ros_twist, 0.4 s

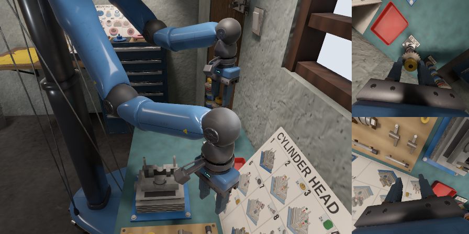R 460 -540 121, 0 0 -100, -61 80 0, 43. L 529 -212 229, 0 0 -100, -60 80 0, 40. Base. Camera 376 -882 589, 0 84 -54, 100 -1 -2

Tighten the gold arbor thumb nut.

right_twist: {linear: {x: 0.000, y: 0.000, z: 0.000}, angular: {x: 0.00, y: 0.00, z: 0.00}}
right_gripper: {position: 0.043}
left_twist: {linear: {x: 0.001, y: 0.002, z: 0.001}, angular: {x: -0.02, y: -0.02, z: -0.09}}
left_gripper: {position: 0.000}
cmd_vel: {linear: {x: 0.000, y: 0.000}, angular: {z: 0.000}}
